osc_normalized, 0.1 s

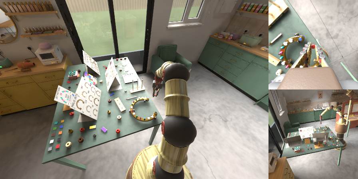R 593 -331 159, 1 0 -100, -62 -78 0, 16. Base. Camera 52 156 950, 64 -28 -72, -41 -91 0

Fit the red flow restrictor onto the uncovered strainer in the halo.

[0.003, 0.001, -0.001, 0.000, 0.000, 0.000, 0.83, 0.051, 0.115, -0.034]
